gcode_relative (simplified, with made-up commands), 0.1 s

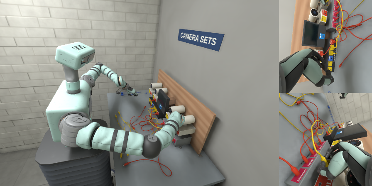R 614 -73 125, 34 -1 -94, 3 100 0, 5, tips 16 26 90, 15 50 91, 6 38 53. L 413 306 193, 21 44 -88, -91 43 0, 12, tips 14 -22 91, 14 -57 92, 5 -37 62. Base. Camera 181 -667 779, 25 84 -48, 96 -26 5

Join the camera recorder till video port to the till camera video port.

T1 G91 G1 X-15.0 Y-0.2 Z5.4 A0.0 B0.0 C0.0 S13.9
T1 M100 (thumb) -1.2 -2.4 0.1
T1 M100 (middle) 0.0 -1.0 4.0
T2 G91 G1 X0.0 Y0.0 Z0.0 A0.0 B0.0 C0.0 S11.9
